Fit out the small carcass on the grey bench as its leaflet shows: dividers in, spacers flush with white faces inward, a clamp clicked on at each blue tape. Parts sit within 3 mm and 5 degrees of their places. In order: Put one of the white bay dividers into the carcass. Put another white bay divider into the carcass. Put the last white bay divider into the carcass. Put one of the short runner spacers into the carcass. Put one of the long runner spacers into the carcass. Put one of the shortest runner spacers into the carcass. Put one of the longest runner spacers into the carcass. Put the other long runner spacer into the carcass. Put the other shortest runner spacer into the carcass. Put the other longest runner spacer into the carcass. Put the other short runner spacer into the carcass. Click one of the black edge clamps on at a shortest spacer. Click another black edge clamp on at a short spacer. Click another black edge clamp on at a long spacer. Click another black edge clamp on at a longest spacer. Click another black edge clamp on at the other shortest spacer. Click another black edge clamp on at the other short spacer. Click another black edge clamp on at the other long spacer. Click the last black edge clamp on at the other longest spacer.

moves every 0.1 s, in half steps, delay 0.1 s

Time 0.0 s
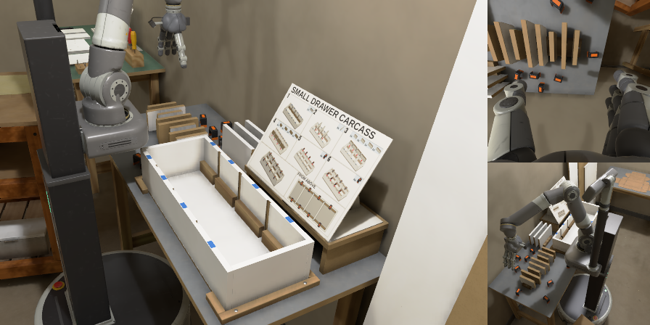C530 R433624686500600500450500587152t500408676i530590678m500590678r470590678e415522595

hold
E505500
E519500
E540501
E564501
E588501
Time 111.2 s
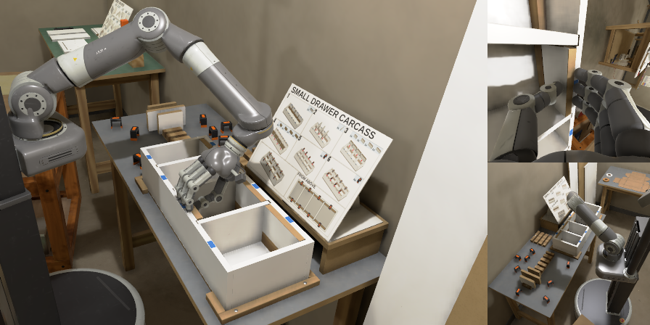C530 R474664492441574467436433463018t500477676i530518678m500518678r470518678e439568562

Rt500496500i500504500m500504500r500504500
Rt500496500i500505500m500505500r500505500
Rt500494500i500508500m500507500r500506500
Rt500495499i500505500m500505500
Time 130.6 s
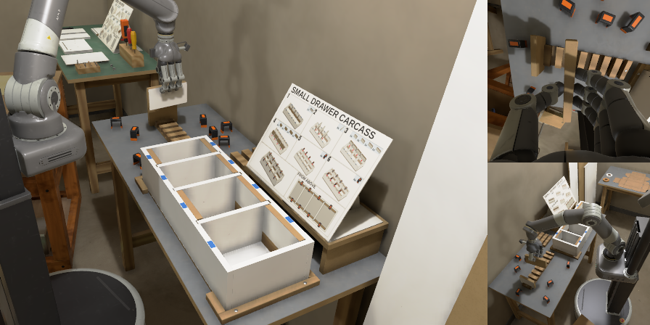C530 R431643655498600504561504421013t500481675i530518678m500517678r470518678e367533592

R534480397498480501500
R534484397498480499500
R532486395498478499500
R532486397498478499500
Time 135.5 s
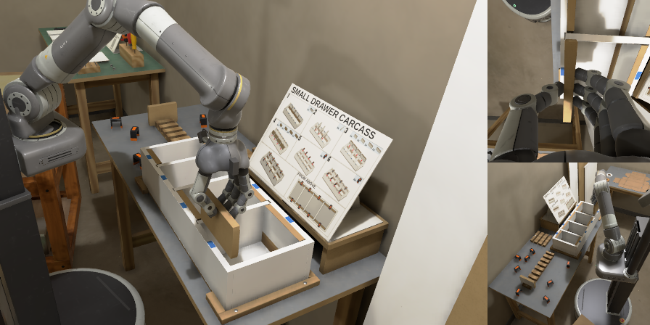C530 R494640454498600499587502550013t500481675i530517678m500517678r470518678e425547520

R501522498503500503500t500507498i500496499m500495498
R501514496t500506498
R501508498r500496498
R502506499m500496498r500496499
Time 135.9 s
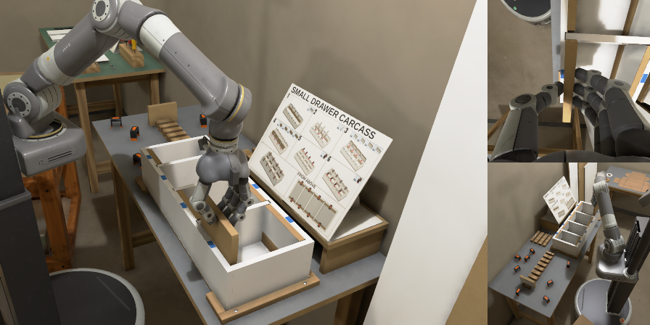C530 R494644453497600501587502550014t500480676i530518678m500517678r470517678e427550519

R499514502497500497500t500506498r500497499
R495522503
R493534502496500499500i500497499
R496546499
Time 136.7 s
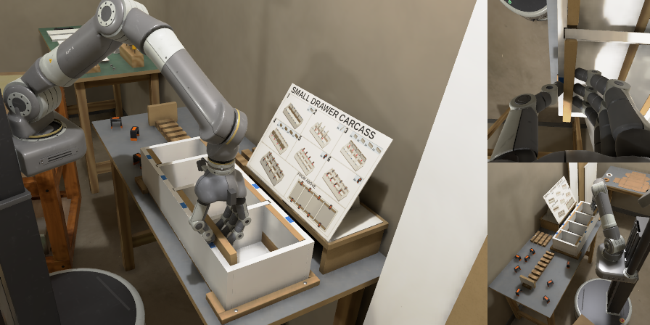C530 R494658453498600499587502550014t500480676i530518678m500518678r470518678e430552519

R498512499493500512500
R500510500486500523500
R502512501484500529500
R500512500484500529500
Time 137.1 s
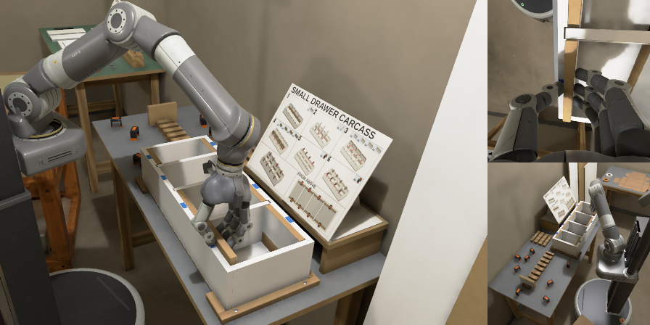C530 R494661454486599492586516549014t500481676i530518678m500518678r470518678e434557521

R500510500482500528500
R500508500482500528500
R501510498483500531500
R500512500483500531500
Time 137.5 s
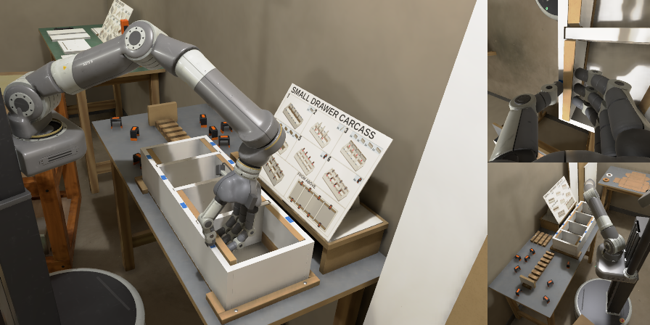C530 R494663454469593482581536546016t500479676i530519678m500519678r470519678e442569525

R498512499482500530500
R498512499484500529500t500505498i500496499m500496499r500496499
R497510497491500518500t500502500i500498500m500498500r500499500
R495506497496500507500t500499500i500501500m500501500r500501500
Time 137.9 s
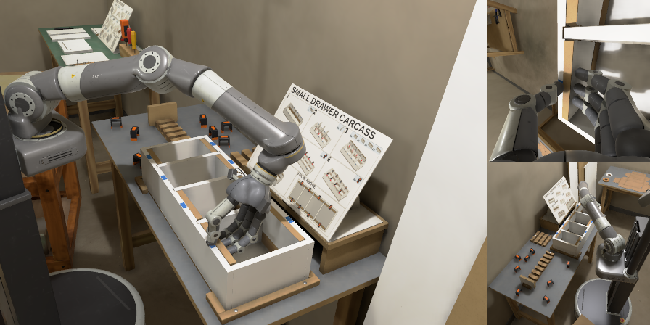C530 R495664454449581471570559541018t500478676i530520678m500519678r470519678e448585526

Rt500498500i500502500m500502500r500502500
R495504497t500496500i500503500m500503500r500503500
Rt500495500i500504500m500504500r500504500
Rt500493500i500505500m500506500r500506500
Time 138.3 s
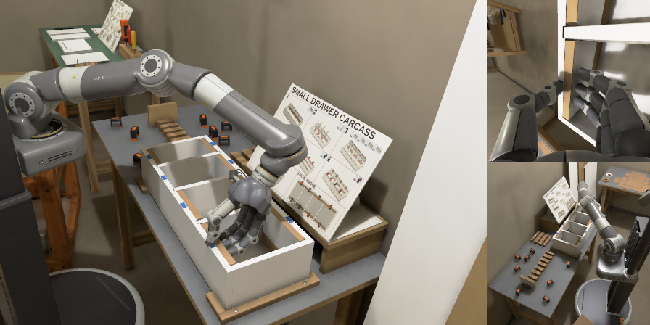C530 R495665454448580470569560540023t500476676i530523679m500523678r470522678e449587525

Rt500494499i500505499m500505499r500506499
Rm500504499
R499496502t500499500m500501500r500500499
R501482502504500493500t500501500i500499500m500499500r500498500
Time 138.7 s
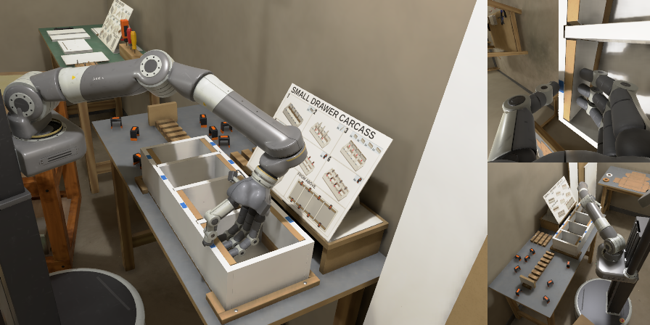C530 R495665454447580470569561540035t500470676i530528678m500528678r470528678e449587525

R501464502511500482500m500498500
R498448501515500475500i500498500m500498500
R493442504515502473500t500501500
R487452532512508478500e464422526
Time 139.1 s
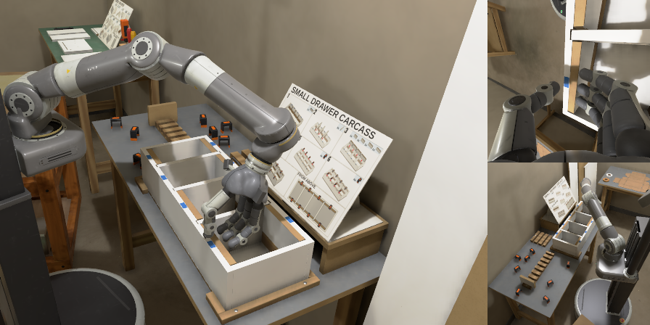C530 R495656454459588477576547544032t500471676i530527678m500527678r470526678e445576526

R479468563508514486500t500504500i500497500m500496500r500497500
R472482588505516491500t500504500i500496500m500496500r500496500
R466488595502518494500t500501500i500499500m500499500r500500501
R465492598501520496500t500504499i500498500m500498500r500499500
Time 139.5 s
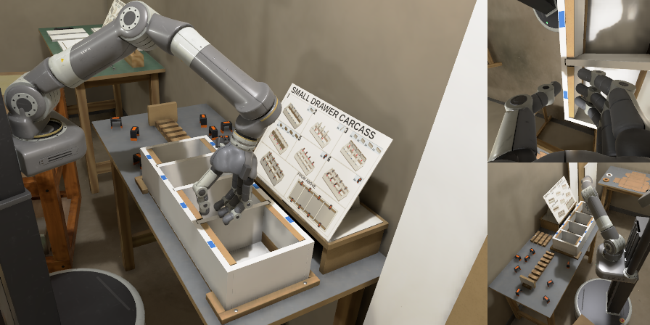C530 R490650470468594486585535538026t500474676i530524678m500523678r470524678e437559534

R466496603502522499500t500501500i500500501m500499500
R467498601502520499500t500504499i500498500m500498500r500498500
R467500601503520497500t500500501m500499500
R467500601503520497500t500502500m500499500r500499500e461468554
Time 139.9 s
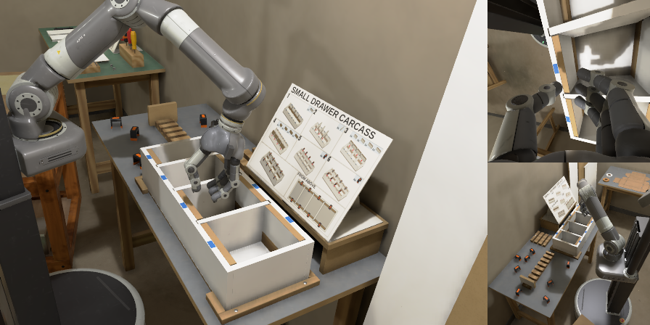C530 R482650492469595491591532525022t500476675i530523678m500522678r470523678e429549548

R466500603502520499500t500499500m500501500
R467500601501520498500m500501500
R465500598501520496500t500499500
R465500600501520496500
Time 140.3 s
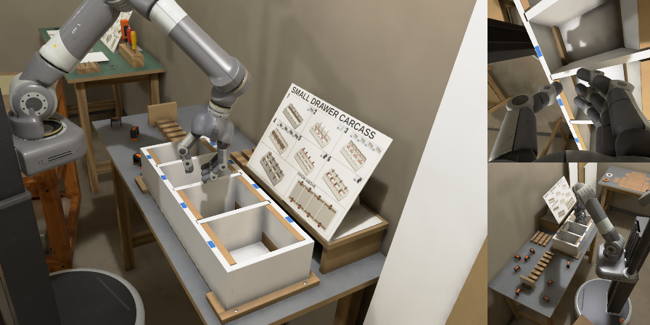C530 R475650515471596497595529510023t500476675i530522678m500522678r470522678e418541559

R466502603501520496500
R467502601501520496500m500499500
R467500601501520496500e449482536
R465500600501520496500
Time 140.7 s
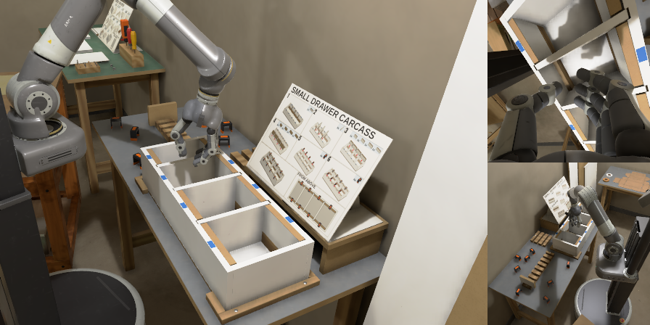C530 R467650538475597501597525495023t500476676i530522678m500522678r470522678e406535567

R466500603501520496500
R467500601501520498500
R465502600501520498500
R467502601501520496500
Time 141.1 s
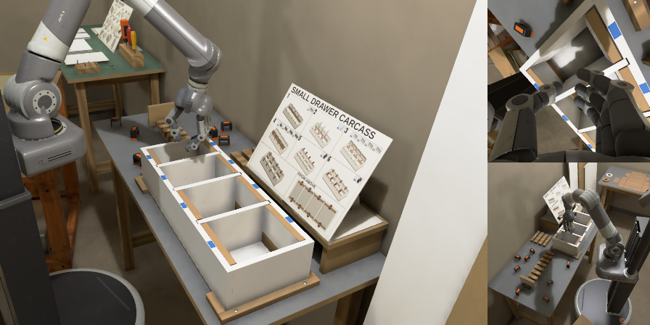C530 R459651561478597505595523480023t500476676i530522678m500522678r470522678e394531574

R465500600499520496500e448492523
R465500600499520496500e450496526
R466502603499520496500
R467500601499520496500
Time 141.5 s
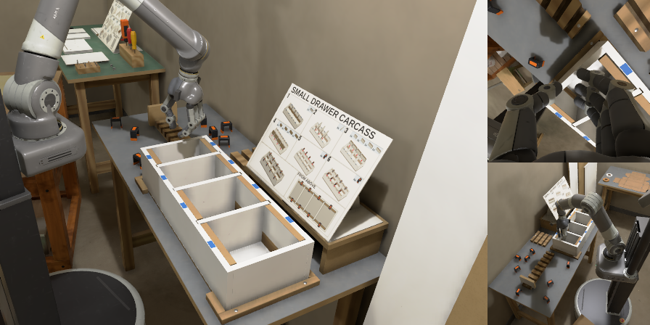C530 R452651584482598507592519465023t500476676i530522678m500522678r470522678e383529579

R465502600499520496500
R464502602501520496500
R466504603501518496500
R467504601499518498500e460518541
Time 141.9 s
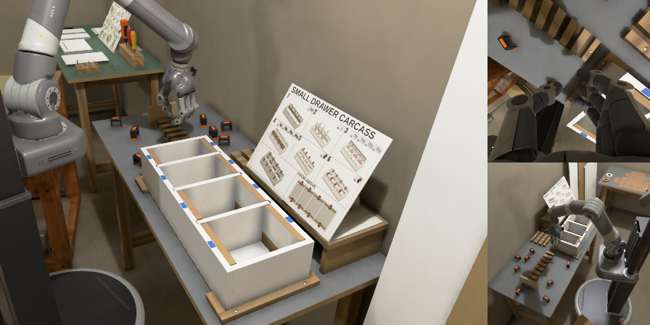C530 R444651607487599508586515451023t500476676i530522678m500522678r470522678e373529584

R467506601499520498500
R466506603499520496500
R467506601499520496500
R465508600499520498500
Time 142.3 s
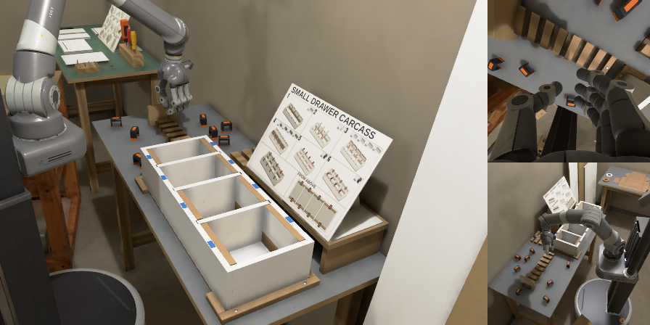C530 R437653629491599507578512438023t500476676i530522678m500522678r470522678e364534594

R465512600497520497500
R467512601497518495500
R467512601499518496500e464546548
R467516601499520498500e466552549
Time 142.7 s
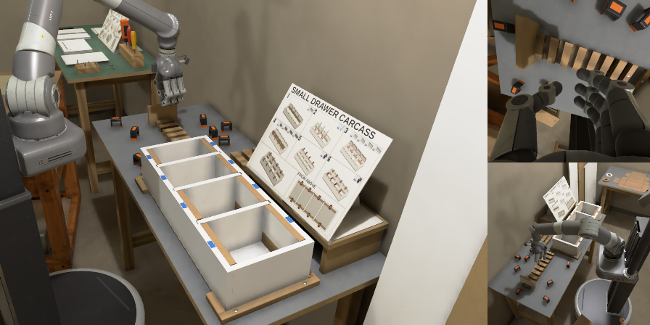C530 R430655649494600506569508428023t500476676i530522678m500522678r470522678e356542604

R467520601499520498500e473556549
R467522599499518498500
R468522595499518498500
R476520574499514498500
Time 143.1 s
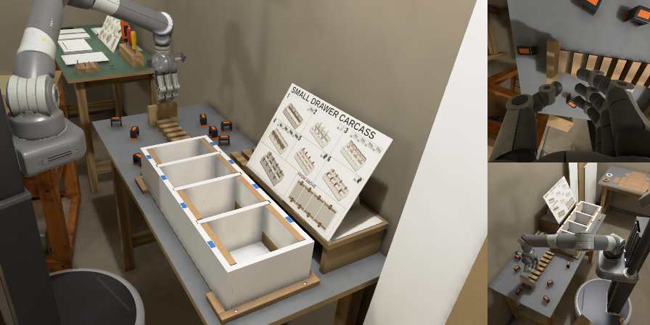C530 R423659672497600504557505418023t500476676i530522678m500522678r470522678e349555616

R484516552501510498500
R493508527
R497502510502502501500
hold
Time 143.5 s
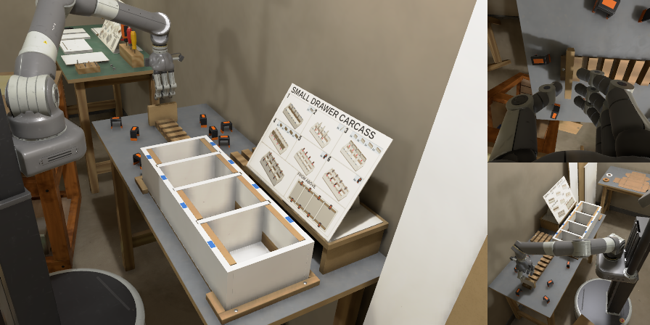C530 R418662685498600503550503414023t500476676i530522678m500522678r470522678e348563621

hold
R500500500
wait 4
R502500499
hold
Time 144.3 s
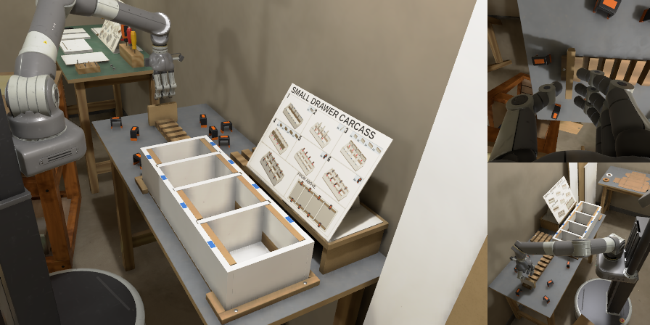C530 R418663685498600503550504413023t500476676i530522678m500522678r470522678e348563621

hold
hold
R501516498
R501536498
R502544501
